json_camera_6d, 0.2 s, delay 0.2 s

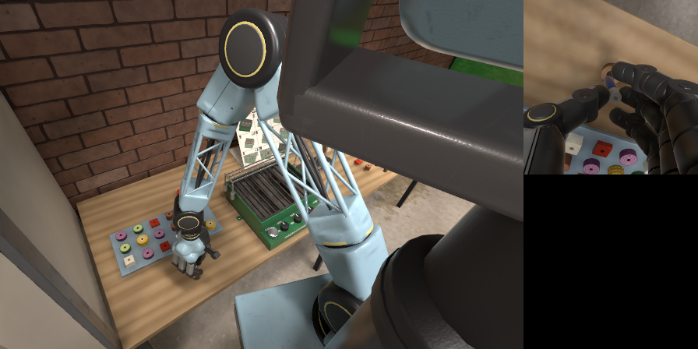R -229 307 909, -10 74 66, -55 51 -66, 9, tips 0 -13 174, 30 9 176, 0 19 179, -30 9 176. Base. Camera 947, 9 -73 -68
{"arm": {"position": [-0.229, 0.307, 0.909], "rotation": [0.828, 0.431, -0.359, -0.551, 0.510, -0.660], "gripper": 0.009, "thumb": [0.000, -0.013, 0.174], "index": [0.030, 0.009, 0.176], "middle": [0.000, 0.019, 0.179], "ring": [-0.030, 0.009, 0.176]}, "base": [0.000, 0.000, 0.000]}

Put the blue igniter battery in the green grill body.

{"arm": {"position": [-0.175, 0.228, 0.877], "rotation": [0.828, 0.429, -0.361, -0.552, 0.508, -0.661], "gripper": 0.000, "thumb": [0.000, -0.004, 0.171], "index": [0.030, 0.008, 0.176], "middle": [0.000, 0.005, 0.174], "ring": [-0.030, 0.008, 0.176]}, "base": [0.000, 0.000, 0.000]}
